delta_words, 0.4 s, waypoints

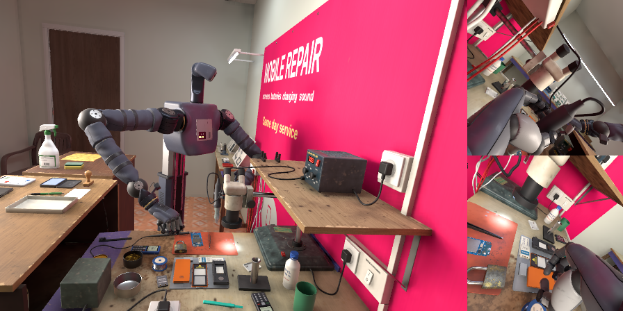R -186 523 899, 17 98 -4, 96 -18 -22, 0, tips 17 36 106, 18 58 108, 6 43 74, -10 41 66, -21 39 60. L -30 442 1158, -79 -8 -60, -61 15 78, 25, tips 16 -27 124, 24 -66 125, 7 -66 125, -11 -42 56, -22 -42 51. Base. Camera 630, 2 21 98, 100 -9 0

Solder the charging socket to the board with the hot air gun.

R right 0 tipaway 0 open 1t500500500i500500500m500500500r500500500l500500500 L right 67 up 21 away 111 tipaway 2 cw 1 tipright 5 close 14t505459480i497520493m499519492r500500500l500500500 B500500500
